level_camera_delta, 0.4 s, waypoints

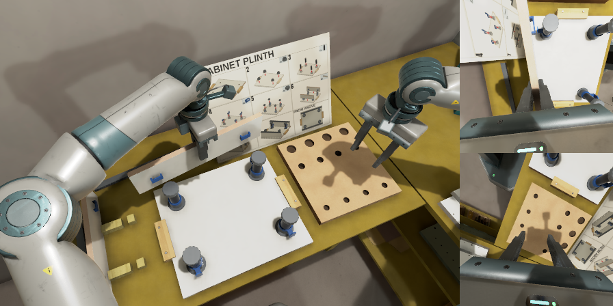R 360 638 403, 0 100 0, -63 0 78, 60. L -85 637 412, 0 100 -1, 50 0 -86, 14. Base. Camera 817, -1 84 54, 100 1 0

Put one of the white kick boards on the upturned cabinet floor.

R500500500 L520553518501517500486 B500500500
